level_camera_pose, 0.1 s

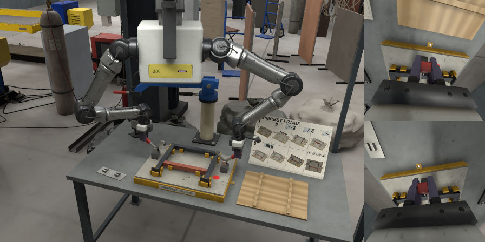R -217 987 1680, -6 100 2, 32 0 95, 18. L 305 986 1502, 7 100 -2, -33 0 -94, 18. Base. Camera 1157, 0 46 89, 100 0 0
R446747670494600502532500595018 L576747625507600498467500406018 B500500500

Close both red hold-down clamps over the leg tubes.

R453742668491600504532499595014 L570741628509600497467500406014
